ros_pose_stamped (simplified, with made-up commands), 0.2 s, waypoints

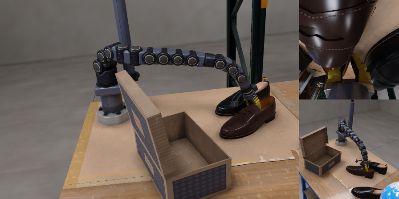R 141 629 52, -4 39 -92, -85 -50 -17, 2. Camera 1314 225 741, -89 -3 -45, 2 99 -11
pose: {position: {x: 0.1407, y: 0.6292, z: 0.0518}, orientation: {x: -0.858, y: 0.474, z: 0.112, w: 0.163}}
gripper: {position: 0.0018}

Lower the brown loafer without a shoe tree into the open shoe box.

pose: {position: {x: 0.1524, y: 0.6117, z: 0.0518}, orientation: {x: -0.893, y: 0.408, z: 0.112, w: 0.150}}
gripper: {position: 0.0002}
